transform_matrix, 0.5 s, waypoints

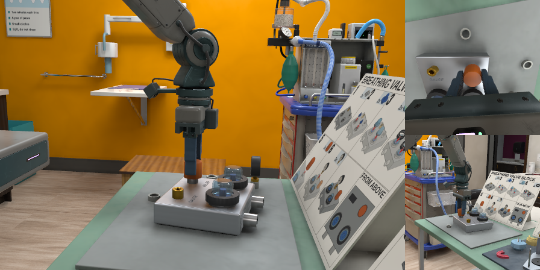R 565 10 82, 0 -1 -100, 10 99 -1, 35. Base. Camera 642 -716 290, -8 98 -20, 100 9 3
matrix: -0.995 0.103 0.004 0.565 0.103 0.995 -0.006 0.010 -0.005 -0.006 -1.000 0.082; gripper: 0.035
base: 0.000 0.000 0.000

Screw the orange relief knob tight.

matrix: -0.603 0.798 -0.001 0.564 0.798 0.603 -0.007 0.010 -0.005 -0.005 -1.000 0.082; gripper: 0.030
